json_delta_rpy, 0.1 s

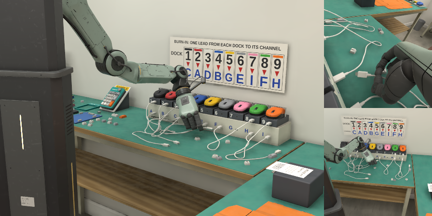R 405 -478 28, 12 -35 -93, -99 -12 -9, 0, tips 23 48 128, 27 61 130, 8 54 75, -14 52 67. Base. Camera -1298 -671 552, 95 20 -24, 21 -98 0

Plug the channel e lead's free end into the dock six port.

{"arm": {"position": {"x": -0.6, "y": 1.4, "z": -8.2}, "grip": 0.01}}
